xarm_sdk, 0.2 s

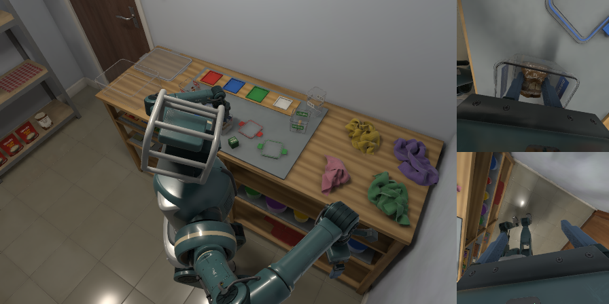R 384 -289 368, 0 0 -100, 0 -100 0, 110. L 147 568 43, 0 0 -100, 67 74 0, 37. Base. Camera 151 -598 1254, 0 63 -78, 99 -11 -9
right.set_servo_cartesian([384.2, -288.6, 368.3, -180.0, 0.0, 0.0])
right.set_gripper_position(850)
left.set_servo_cartesian([146.9, 567.9, 42.6, -179.9, -0.1, 137.8])
left.set_gripper_position(284)
base.move(0.0, 0.0, 0.0)

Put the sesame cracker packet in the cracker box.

right.set_servo_cartesian([384.1, -288.7, 368.2, -180.0, 0.0, 0.0])
left.set_servo_cartesian([146.9, 567.9, 32.6, -179.9, 0.0, 137.8])
left.set_gripper_position(431)
base.move(0.0, 0.2, 0.0)
